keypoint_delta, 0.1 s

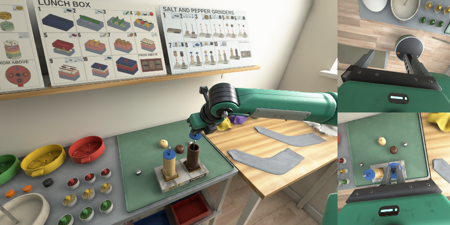R 106 340 437, -18 87 46, 93 0 37, 14. L -460 232 29, 0 100 0, 93 0 37, 110. Base. Head -22 30. Camera 567, 0 50 86, 100 0 0

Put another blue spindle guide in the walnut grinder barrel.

R499503499514500505487500494 L500500500 B500500500 E500500
